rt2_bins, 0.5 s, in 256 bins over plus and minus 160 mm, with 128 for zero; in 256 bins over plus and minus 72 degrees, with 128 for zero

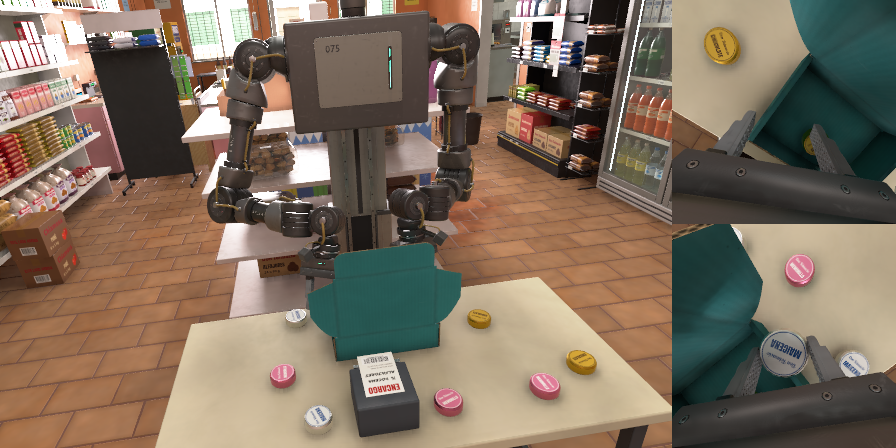R 404 -147 114, 36 -16 -92, -40 -92 1, 58. L 360 95 120, 18 7 -98, 45 -89 2, 72. Base. Camera 1276 -119 736, -91 2 -42, 6 99 -8

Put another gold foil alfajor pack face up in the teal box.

0 137 224 123 131 133 111 127 144 221 105 133 121 96 89 128 128 128
